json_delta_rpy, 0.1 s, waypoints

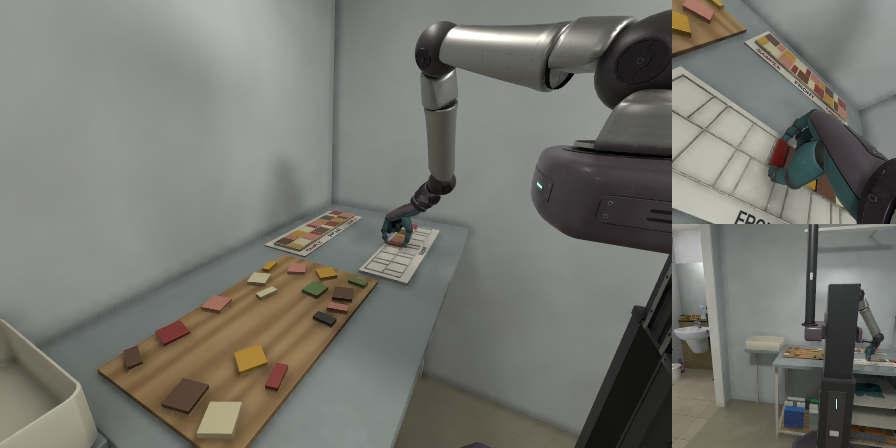R 457 -327 829, 0 0 -100, 100 1 0, 28, tips 16 16 125, 15 74 126, 7 45 63, -10 43 56, -22 41 51. Base. Camera 211 548 1212, 44 -83 -35, -88 -48 2

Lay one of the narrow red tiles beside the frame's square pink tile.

{"arm": {"position": {"x": -0.1, "y": -0.1, "z": 0.1}, "rotation": {"roll": -0.1, "pitch": 0.4, "yaw": -0.5}, "grip": 0.36, "thumb": {"thumb_x": 0.0, "thumb_y": -5.9, "thumb_z": 0.0}, "index": {"index_x": 0.0, "index_y": 7.0, "index_z": 0.0}, "middle": {"middle_x": 0.0, "middle_y": -0.5, "middle_z": 1.5}, "ring": {"ring_x": -0.1, "ring_y": -0.3, "ring_z": 0.9}, "little": {"little_x": 0.4, "little_y": 0.0, "little_z": 0.0}}, "base": {"forward": -0.2, "left": 0.1, "turn_left": 0.0}}
